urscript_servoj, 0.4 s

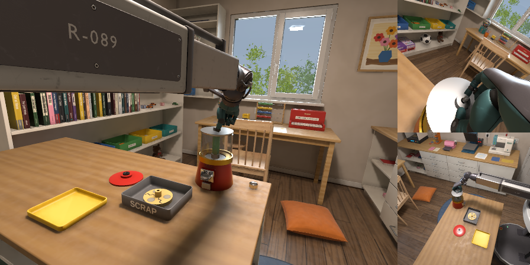R joints 13 88 198 26 -58 -25, 812 -87 208, -3 21 -98, 99 13 0, 5, tips 18 28 105, 18 66 106, 7 32 70, -8 29 65, -17 31 57. Torso joints 701. Base. Camera 82 -237 380, 93 28 -24, 30 -95 4
servoj([0.2352, 1.5417, 0.198, 0.4505, -1.0191, -0.4278])
rq_move(240)
set_thumb([0.018, 0.028, 0.105])
set_index([0.018, 0.066, 0.106])
set_middle([0.007, 0.032, 0.070])
set_ring([-0.008, 0.029, 0.065])
set_little([-0.017, 0.031, 0.057])
set_torso([0.701])
set_base([0.000, 0.000, 0.0000])

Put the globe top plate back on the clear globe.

servoj([0.2352, 1.5283, 0.198, 0.4537, -1.0067, -0.4352])
rq_move(255)
set_thumb([0.018, 0.040, 0.099])
set_index([0.020, 0.053, 0.100])
set_middle([0.007, 0.032, 0.071])
set_ring([-0.009, 0.029, 0.063])
set_little([-0.016, 0.031, 0.058])
set_base([0.000, 0.000, 0.0001])
